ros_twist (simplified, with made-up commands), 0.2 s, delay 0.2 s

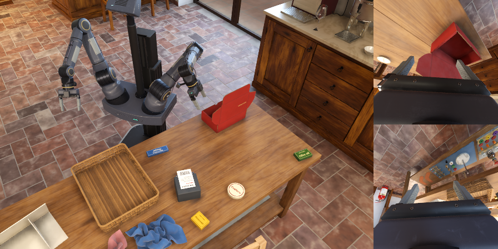R 388 -248 914, 48 22 -85, -40 92 1, 90. L 92 488 969, -3 44 -90, -100 -6 0, 110. Base. Camera 1370 900 2112, -66 -26 -71, -37 93 0

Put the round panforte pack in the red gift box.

right_twist: {linear: {x: -0.003, y: 0.005, z: 0.002}, angular: {x: 0.00, y: 0.00, z: 0.00}}
right_gripper: {position: 0.090}
left_twist: {linear: {x: -0.003, y: 0.005, z: -0.002}, angular: {x: 0.00, y: 0.00, z: 0.00}}
left_gripper: {position: 0.110}
cmd_vel: {linear: {x: -0.001, y: 0.002}, angular: {z: 0.01}}
